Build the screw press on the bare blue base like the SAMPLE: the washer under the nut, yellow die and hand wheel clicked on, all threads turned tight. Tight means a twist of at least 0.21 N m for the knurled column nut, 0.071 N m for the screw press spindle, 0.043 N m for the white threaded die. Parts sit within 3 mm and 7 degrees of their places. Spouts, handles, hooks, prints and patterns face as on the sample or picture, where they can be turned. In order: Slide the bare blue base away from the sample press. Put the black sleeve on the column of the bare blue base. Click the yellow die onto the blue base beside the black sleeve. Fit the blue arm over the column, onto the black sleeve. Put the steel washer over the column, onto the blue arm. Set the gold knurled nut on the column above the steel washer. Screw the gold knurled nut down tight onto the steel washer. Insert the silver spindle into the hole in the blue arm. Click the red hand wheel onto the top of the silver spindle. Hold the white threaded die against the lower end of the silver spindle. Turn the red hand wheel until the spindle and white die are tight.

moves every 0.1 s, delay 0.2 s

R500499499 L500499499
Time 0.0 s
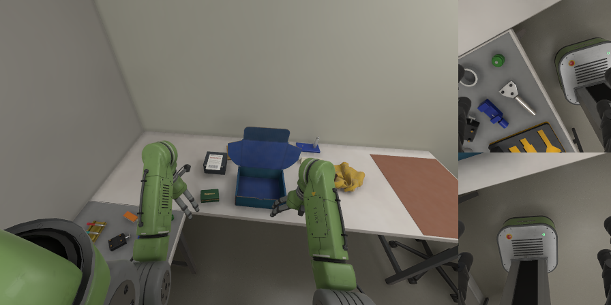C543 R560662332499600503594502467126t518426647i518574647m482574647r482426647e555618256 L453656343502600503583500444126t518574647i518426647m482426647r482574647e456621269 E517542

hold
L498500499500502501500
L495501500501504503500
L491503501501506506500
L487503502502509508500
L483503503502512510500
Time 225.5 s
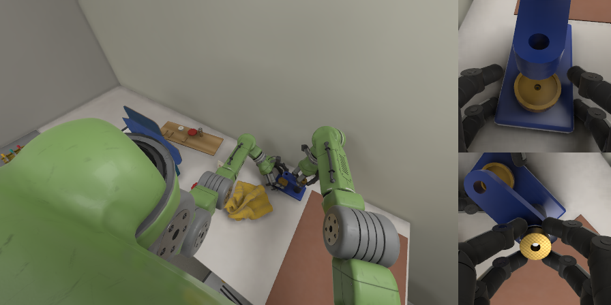C552 R579673344500600499598500521010t519488647i518513647m482513647r482486647e562597270 L563693355569562464453500412059t518538647i518463647m482458647r482545647e489631310 E539551

R500499498501513500500t500502499i500497499m500496498r500502499
R500500498501515500500t500514493i500480490m500477489r500520490
R500500498500517500500t500526485i500465476m500462476r500535477
R500499498500517500500t500532478i500456465m500454464r500544465
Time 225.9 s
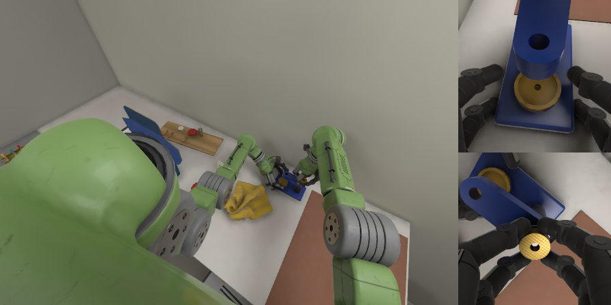C552 R579673344500600500600500506005t519490647i518510647m482512647r482489647e562597269 L563693355569562464453500412059t518538647i518463647m482458647r482545647e489631310 E539551

R500498499500518500500
R499499499500496500500t498518487i500458466m500457465
R499499499t498519487i500456465m500465470r500545464
Rm500469473
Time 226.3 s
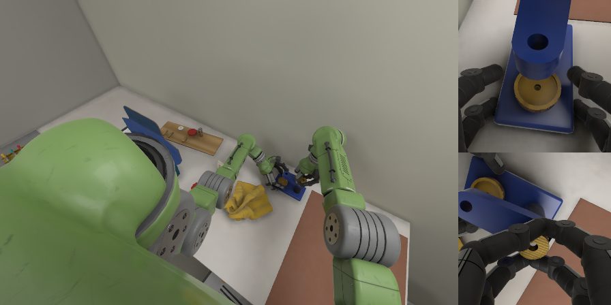C552 R579673343499600499599500485000t520504640i518509646m482497641r482490646e562597270 L562693355569562463453500412059t518538647i518463647m482457647r482545646e489631311 E539551

hold
hold
R499499499501502500500t498517488i500456466m500469475r500544466
R499499499501504500500t498505496i500470480m500483488r500531480
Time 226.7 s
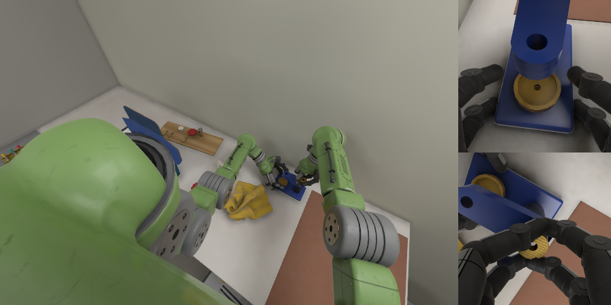C552 R579673343500600499600500494000t521504640i518510647m482497641r482490646e562597270 L562693355569562464453500412059t518538647i518463647m482457647r482545646e489631310 E539551

R499499499500505500500t498486504i500495495m500508501r500505495
R499499499500504500500t498475507i500511500m500524505r500489500
R499499499500503500500t497473507i500512500m500525505r500489500
R498499499500503500500t497469509m500527506r500487502
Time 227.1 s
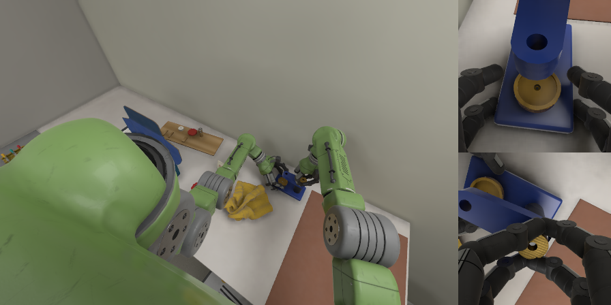C552 R579673344500600499599500488000t521501639i518512646m482501641r482489645e562597270 L562693355569562464453500412059t518538647i518463647m482458647r482545646e489631310 E539551

Rt498480504
R500499498500501500500t500497501m500503501r500498501
Rt500505499m500498500e500516498
Rt500507499m500496500r500501500
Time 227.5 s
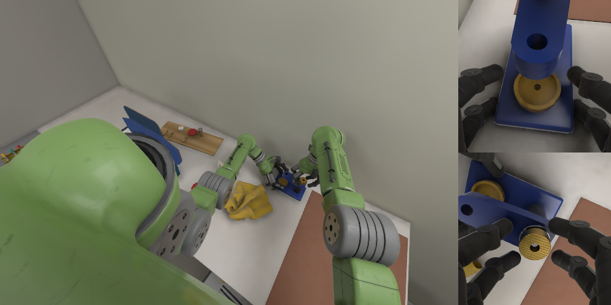C552 R579673344500600499599500484035t518471648i518521646m482526647r482477647e562596270 L563693355569562464453500412059t518538647i518463647m482458647r482545646e489631310 E539551

Re500511498
Re500507499
hold
hold
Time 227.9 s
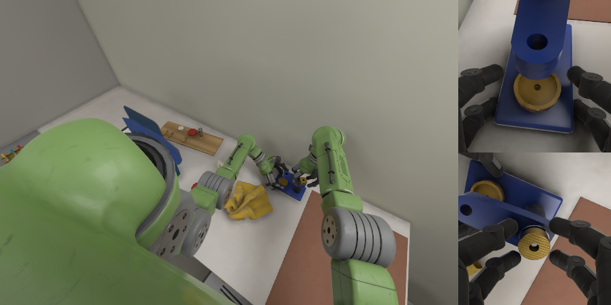C552 R579673344500600499599500484028t518477647i518522646m482522647r482478647e562600269 L563693355569562464453500412059t518538647i518463647m482458647r482545646e489631310 E539551

R500491498 Lt500504500i500495500m500539490r500459490
R501483497501500500500 Lt500510500i500489500m500534493r500464493
R506480494503499501500 Lt500514500i500486500m500528495r500468495
R512482488505497501500 Lm500527496r500469496
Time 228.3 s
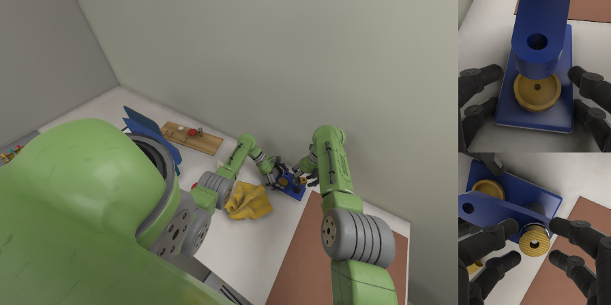C552 R579669344500600499599500484028t518478647i518522646m482522647r482478647e562599268 L563693355569562464453500412068t518542647i518458647m482457647r482545646e489631310 E539551

R523483481510495502500 Lm500525496r500471496
R531486473514493503500 Lm500523497r500472497
R535487470515493503500 Lm500522497r500473497
R537487470516493502500 Lm500520498r500474498
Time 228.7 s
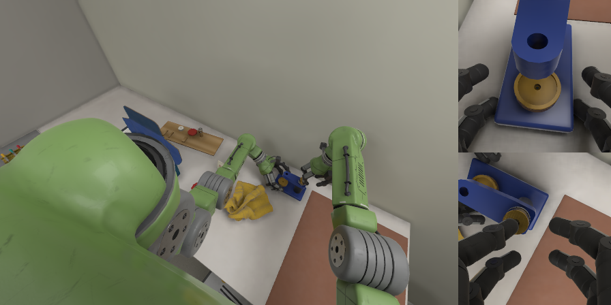C552 R588663337497599513600505491028t518478647i518522646m482522647r482478647e565603255 L563693355569562463453500412088t518552647i518448647m482457647r482545647e489631310 E539551

R537487471516492501500 Lm500519498r500476498
R536488470516492501500 L500498499m500517498r500478498
R536488471516493501500 L497494501m500516499r500479498
R536488471516493500500 L494488503m500514499r500481498
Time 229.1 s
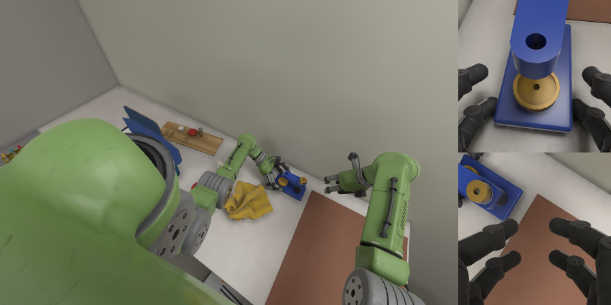C552 R603657326491593536600507504028t518478647i518522646m482522647r482478647e568609238 L562693355569562463453500412088t518552647i518448647m482456647r482544647e489631311 E539551

R536488470517493499500 L488480506m500513499r500483498
R534488470517494499500 L482475510t500494500i500502500m500509499r500488499
R532489473515495499500 L475477512500497500500t500489500i500508500m500496500r500503500
R528491478513495499500 L472478516500493500500t500486499i500511499m500489500r500513500
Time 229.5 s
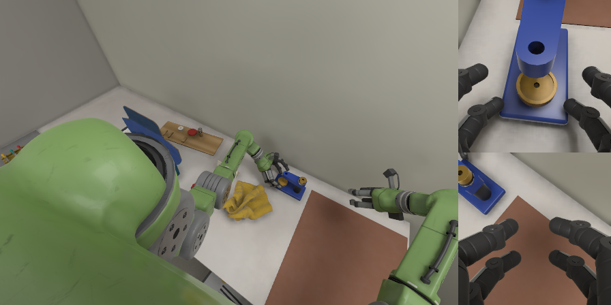C552 R618651314487581557599505516028t518478647i518522646m482522647r482478647e570613227 L558687358569562464453500411087t518551647i518448647m482465647r482531646e486630310 E539551

R521493484510496499500 L467485521500485501500t500489500i500511500m500490500r500512500
R513495489507498499500 L463491526500477501500t500489500i500512500
R506497494 L461494526500473501500t500489500i500512500
R501499497 L460494527500472501500t500495500i500511500
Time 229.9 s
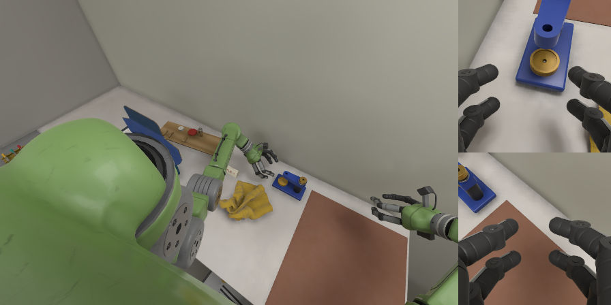C552 R628648307485572568598500522028t518478647i518522646m482522647r482478647e573614223 L544680367575563479473500404060t518536647i518461647m482455647r482544647e479630306 E539551

R499499498500500500500 L461495527500472501500t500496500i500505500
R499500499 L462495528501473501500t500499500i500501500m500501500r500499500
L462495528501473501500t500490498i500512497m500515499r500485499
L462495528500472501500t500499500i500502500m500502500r500498500
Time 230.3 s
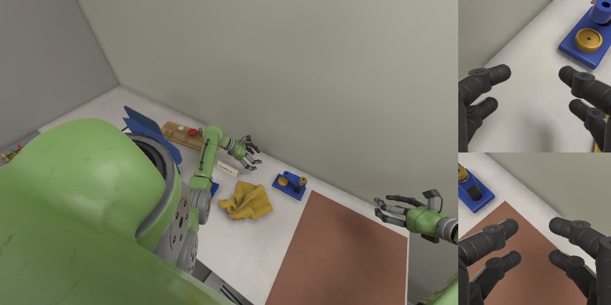C552 R629648307485571569598500522028t518478647i518522646m482522647r482478647e574614223 L528678380576564511514500401044t518529647i518470647m482454647r482545647e473633297 E539551

L462496527500472501500m500505500r500495500
L463495527500472501500m500505500r500495500
L463495528500472501500m500512500r500492500
L463495528500472502500t500495499i500508498m500508499r500492499
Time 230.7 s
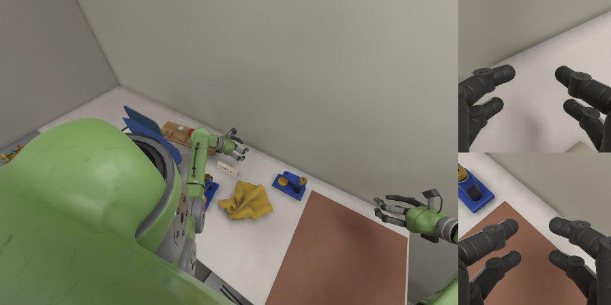C552 R629648307485571569598500522028t518478647i518522646m482522647r482478647e574614223 L511676393565565539552499415039t518527647i518473646m482462647r482537646e470634291 E539551

L463495529500472502500t500481494i500527491m500524493r500475493
L463495529499472501500t500501500i500499500m500502500r500497500
L463495529499471501500i500491502m500499501
L463495529500471501500m500492503r500509503
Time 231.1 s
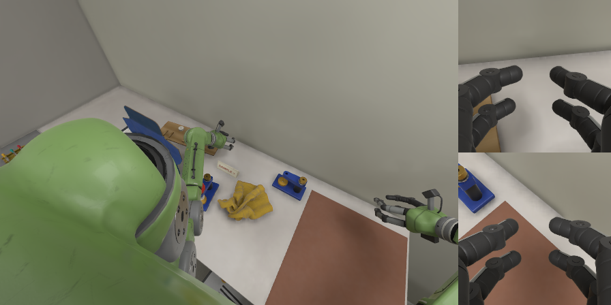C552 R629648307485571569598500522028t518478647i518522646m482522647r482478647e574614223 L494674406543566561582499443013t518516644i518488642m482480643r482519643e470634291 E539551

L464494529500472501500
L464495529499472501500
L464494530499472501500
L465494530499472501500
